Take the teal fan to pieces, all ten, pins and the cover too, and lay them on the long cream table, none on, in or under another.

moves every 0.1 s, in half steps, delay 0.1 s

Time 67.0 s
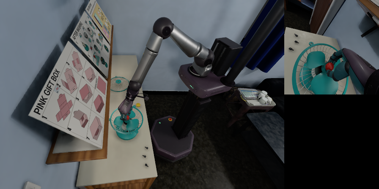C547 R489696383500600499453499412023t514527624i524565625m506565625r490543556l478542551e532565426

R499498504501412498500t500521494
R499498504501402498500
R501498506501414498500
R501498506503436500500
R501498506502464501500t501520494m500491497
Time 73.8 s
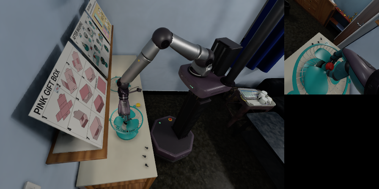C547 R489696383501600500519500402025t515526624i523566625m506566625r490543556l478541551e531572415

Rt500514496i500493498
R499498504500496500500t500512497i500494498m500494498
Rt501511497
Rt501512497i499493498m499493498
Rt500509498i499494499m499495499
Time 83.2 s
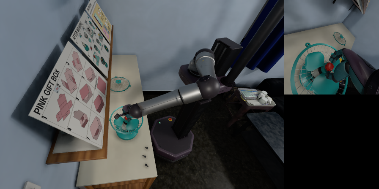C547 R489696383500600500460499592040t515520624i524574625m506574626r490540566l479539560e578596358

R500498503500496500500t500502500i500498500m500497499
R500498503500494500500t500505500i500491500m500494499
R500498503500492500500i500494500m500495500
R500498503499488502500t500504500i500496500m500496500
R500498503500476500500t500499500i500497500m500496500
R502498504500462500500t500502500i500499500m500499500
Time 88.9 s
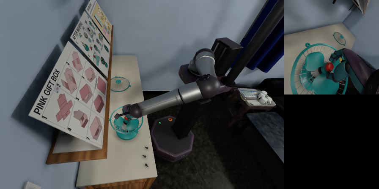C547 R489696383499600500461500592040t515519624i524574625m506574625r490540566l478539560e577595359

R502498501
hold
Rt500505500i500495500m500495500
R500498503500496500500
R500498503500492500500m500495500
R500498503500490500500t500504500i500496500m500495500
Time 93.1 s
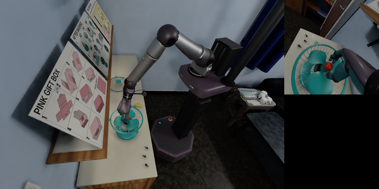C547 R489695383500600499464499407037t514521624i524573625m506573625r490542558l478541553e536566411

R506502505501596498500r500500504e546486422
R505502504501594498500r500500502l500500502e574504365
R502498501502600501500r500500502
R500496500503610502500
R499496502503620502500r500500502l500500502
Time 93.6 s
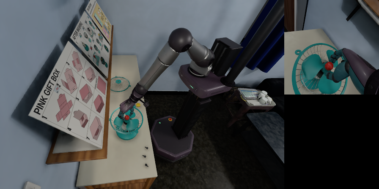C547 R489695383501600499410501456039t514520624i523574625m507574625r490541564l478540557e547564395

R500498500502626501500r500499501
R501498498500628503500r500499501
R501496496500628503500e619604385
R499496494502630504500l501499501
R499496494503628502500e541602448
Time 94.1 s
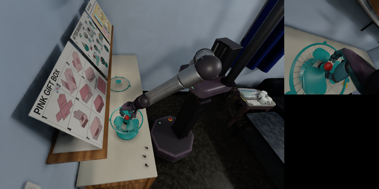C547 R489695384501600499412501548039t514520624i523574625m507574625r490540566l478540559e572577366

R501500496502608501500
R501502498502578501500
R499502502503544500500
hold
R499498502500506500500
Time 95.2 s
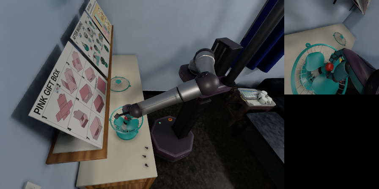C547 R489696383500600500459500591035t515522624i523572625m507572625r490540566l479539560e576592360

R500500503500476500500t500503500i500496500m500495500
R500498503500462500500t500500501i500496500
R502498504500438500500t500501500i500501500m499500500
R502498504500416500500t500507499i500499500m500498499r500500498l500500499
R502498504500394500500t500509498i500498499r500500497l501500497
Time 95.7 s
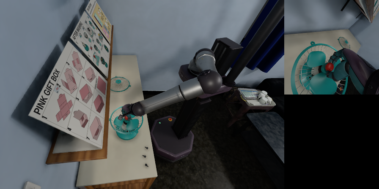C547 R489696383500600500440500580028t515523625i523566625m506566625r490540566l479539560e577589360

R501498506500380500500t500510498i500496499m500496499
R501498506499372502500t500511497m500496498r500500497
R501498506499370502500t499512497i499496499m499495498r500500497l501500497
R502496504497372500500t498514496i499495499e369428644
R500496503497376500500t498514496m500495498r500500497
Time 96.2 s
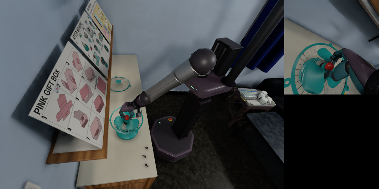C547 R489696383500600501400500505026t518525624i524566625m506565624r490540562l479539556e564571374

R500496503497384500500t498516496i499492498m500493498r500500497l500500498
R500496503497394500500l500500498
R500494503497398500500r500501498
R498496503497396500500t498515496l500501499e445516579
R499496504498390499500e461534533
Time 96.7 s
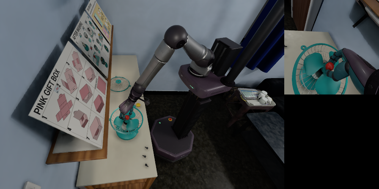C547 R489696383500600501431500427025t516526624i523566625m506566625r491540558l479539553e541563403

R499496504498382499500r499501499l500501499
R501496506500378497500
R501498506501394498500
R501498506501422498500r500501499l500501499
R501496506501454498500
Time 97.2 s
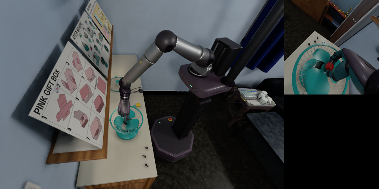C547 R489696382500600499510499401025t516526624i523566625m506565625r490541557l479540552e534573407

hold
Rm500492497r500502499l500501500
hold
hold
R499494504500504500500t500509498i500496499m500495498
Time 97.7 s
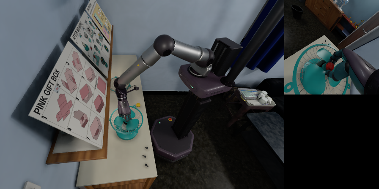C547 R489696383501600500530500405025t515526624i523566625m506566625r490543556l478542551e533576406

R499492504500510500500t500502500i500499500m500499500r500499500
R499492504499524502500t500498500i500502500m500502500
R499494504500538503500t500496500i500504500m500503500
R500496503499566502500t500494500i500506500m500506500r500499502l500499501
R500498500500592500500i500506500m500506499l500498503
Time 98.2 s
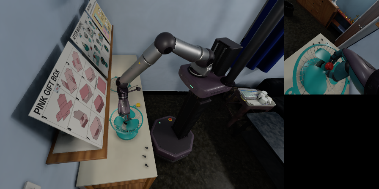C547 R489695383500600500515500401031t515523624i524570625m506570626r490542556l478542551e533574406

R500498500500612500500r500498506l501498506
R502498501500618500500i500501500m500501500l501499503e527450508
R505500504500614500500
R508502506501606498500r500500502l500500502e549482432
R506500505501602498500r500500502l500500502e572500383
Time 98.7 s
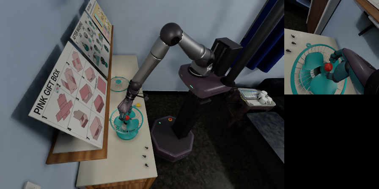C547 R489695383500600499438499422040t515519624i524574625m506574625r490540562l479540555e538564408

R503498502503606500500e592514354
R500498500502614501500r500500502l500500502
R502498501503622502500r500500502
R502498501503626502500
R501498498502630501500
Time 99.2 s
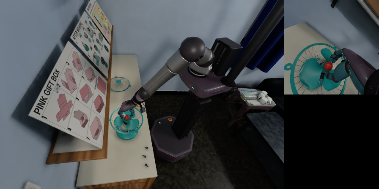C547 R489695384501600500400501495039t515519624i524574625m506574626r490540565l478540559e557566381

R501496496500630503500r500500501l501499501e611606394
R501498496500630503500
R501498496502626501500
R500500497502602501500
R501502498502572501500
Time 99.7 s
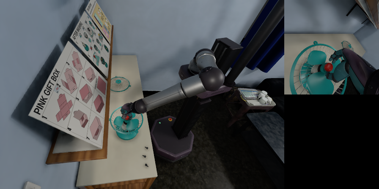C547 R489695383500600499440501580039t515519624i524574625m506574626r490540566l479539560e578586361

R502502501503538500500
hold
R500498500500504500500
hold
hold
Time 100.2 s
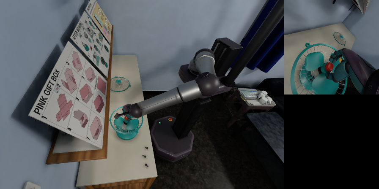C547 R489696383500600500461500592039t515519624i524574625m506574626r490540566l479539560e576593360

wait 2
R500500503500496500500t500505500i500495500m500495500
R500500503500494500500
R500500503500492500500i500495500m500495500
R502498504500488500500t500504500i500495500m500494500
R502498504500478500500t500501500i500499500m500499500
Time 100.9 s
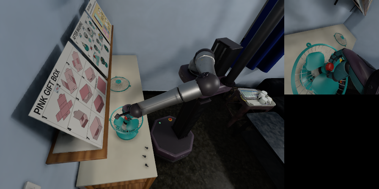C547 R489696383500600500457500590030t515523624i524569625m506569626r490540566l479539560e576593359

R502498504500462500500t501506499i500498500m500498499r500500499l500500499
R500498503500438500500t501512497i499496499m500496498r500500497l500500497
R502498504500414500500t501516496i499494498m500494497
R501498506500394500500r500500497l501500497
R501498506500380500500t500516496i499493498m500493498r500500497l501501497
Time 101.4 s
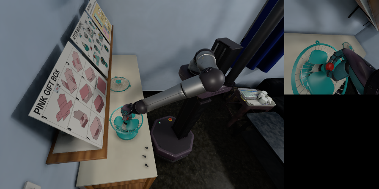C547 R489696383500600500424500565025t517526624i523566625m506566624r491540563l479539557e578587360

R501496506499372502500t499516496
R501496506499370502500r500500497l500500498e372406626
R502496504497372500500r499500497l500500498
R502496504497376500500e370448658
R502496504497386500500
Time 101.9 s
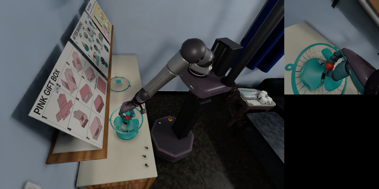C547 R489696383500600501403501477024t518526624i523566625m506565625r490540559l479540554e558567380

R502496504497394500500t497516496r500501498l500501498
R500496503497400500500
R498496503497400500500e447516580
R498496503497396500500
R499496504498388499500m500493497r500502499l500501499
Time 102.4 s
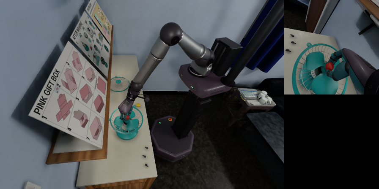C547 R489696382499600500449500414024t516526624i523566625m506566625r490541557l479541552e538564408

R499496504500378497500
R499498507501390498500
R499498507501416498500
R501496506500448500500
hold
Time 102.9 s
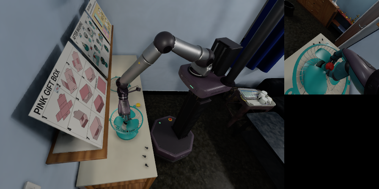C547 R489696383500600500523500403024t516527624i523566625m506566625r490542556l478542551e533573408

hold
hold
Rt500514496
R499494504500504500500t500507498i500497499m500496498
R500492503500510500500t500499500i500501500m500501500
R500492503500522500500t500497500i500502500m500502500
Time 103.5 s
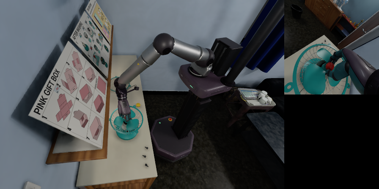C547 R489696383500600500529500404024t515527624i523566625m506567625r490542556l478542551e532575407

R500494503500538500500t500495500i499504500m500504500
R502496501500564500500t500493500i500506500m500506500r500499502l500499502
R500498500500590500500t500495500i500506500r500499504l500499503
R502498501500604500500i500503500m500503500r500497505l501498506
R500498503500608500500i500501500r500499506l500500504
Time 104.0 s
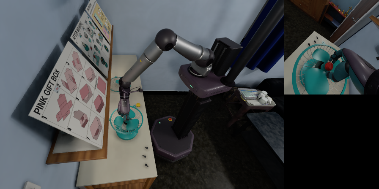C547 R489695383501600500494500400038t515520624i524573625m506574625r490541558l478541552e535569409

R503500502500604500500l500500502
R508502503500598500500r500501503l500500502e537478453
R508502503503594500500r500500502e560492402
R505500504503598500500r500500502e581508365
R500498500502608501500l500500502
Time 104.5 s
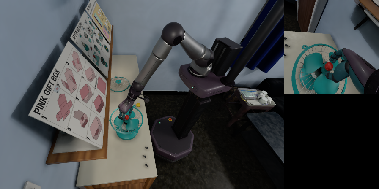C547 R489695383501600499426500433040t515520624i523574625m506574625r490541564l478540557e542563403

R502498501502618501500
R500498500502624504500
R500498500503628502500l501499501
R501496496500628503500e628604374
R501496493500630503500
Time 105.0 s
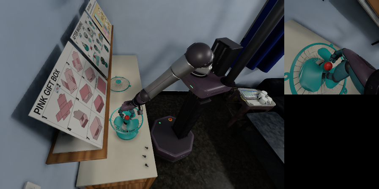C547 R489695384501600500401501515040t515519624i524574625m506574625r490540566l478540559e566571372

R501496496500630503500
R501498496502614501500
R501500498503588500500
R500502500503554500500
R499502502503526500500
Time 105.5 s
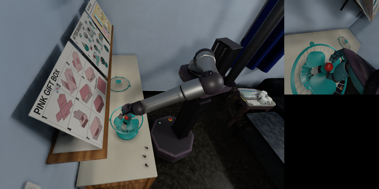C547 R489695383500600499450501587040t515519624i524574625m506574625r490540566l479539560e578591359

hold
hold
hold
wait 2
R502498501499498502500t500505500i500490500m500495500
R502498501499494502500
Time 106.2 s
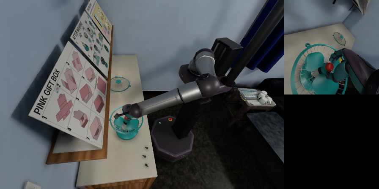C547 R489695383500600501460499592040t515519624i524574625m506574625r490540566l479539560e577594359

R502498501500492500500i500495500m500495500
R502498504500488500500t500503500i500497500m500495500
R502498504500478500500t500499500i500499500m500499500
R502498504500462500500t500505499i500496499m500498499r500500499l500500499
R502500504500438500500t500509498i499495498m500498498r500500497l500500497
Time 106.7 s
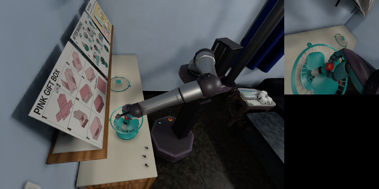C547 R489695383499600500453499588028t516523624i524566626m506567625r490540566l479539560e578593359

R500498503500414500500t500507499i500496499m500498499
R501498506500394500500t500508498i499496499r500500497l501500497
R501498506500380500500t500509498i499495499m500498500r500500497l501501497
R501498506500372500500t500511497i499494498m500497499
R501498506499370502500t499513497i499493498m500497499r500500497l500500498e366402634
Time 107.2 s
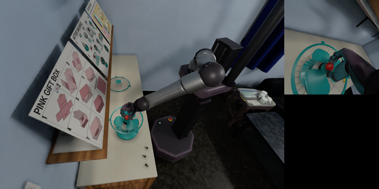C547 R489696383500600500410500543026t517524624i523565625m506566624r491540562l479539556e575579364

R502498504497372500500t499514497i499492498m500496499r499500497l500500498e361422653
R503496502497376500500t498515496l500500498
R503496502496386499500t498516496i499490498m500496499r500501498l500501498
R502498504496396499500m500495498r500501498
R500496503497404500500m499494498l500501499
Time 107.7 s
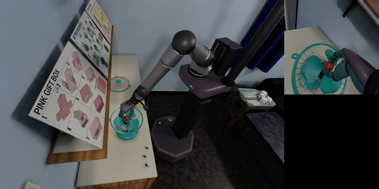C547 R489696383500600501412500452025t516526624i524566625m506566624r490540558l479540553e547563394

R499496504497404500500e450516576
R499496504497400500500r500501499l500501499e470532522
R499498504498392499500
R501498506501382498500
R501498506501388498500r499502499
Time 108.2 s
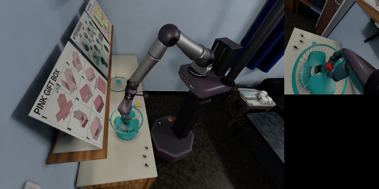C547 R489695382499600499469499405025t515525624i524565626m506565624r490542556l478541551e536567409

R499498507501410498500
R499498507501442498500
R499498507501470498500
hold
hold
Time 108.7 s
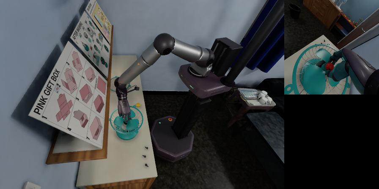C547 R489695383501600500529499404025t515526624i524565626m506566625r490543556l478542551e533575407

hold
R499496504502504501500t501508499i499495499m500496499
R499494504500510503500t500501500i500499500m500499500
R499494504500524503500t500498500i500502500m500502500
R499494504500540500500t500496500i500504500m500504500
